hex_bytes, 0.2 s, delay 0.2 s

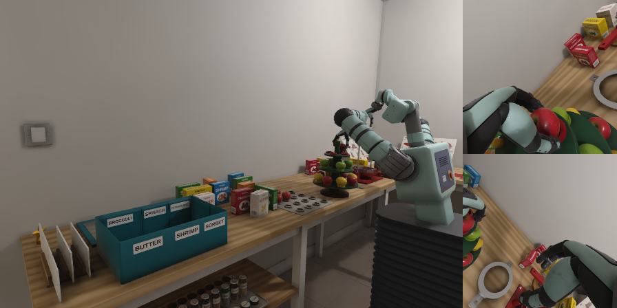R 843 67 1725, 0 100 0, -65 0 76, 51, tips 12 7 104, 18 71 105, 4 71 105. L 664 193 1636, -1 100 0, 65 0 -76, 45, tips 13 -8 105, 18 -64 105, 3 -66 105. Base. Camera 479, 0 15 99, 100 -1 0

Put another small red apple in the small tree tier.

8008008008008008005C68008008008008008008008008007F77FC802800800800A04800800800800800800800800800800800800
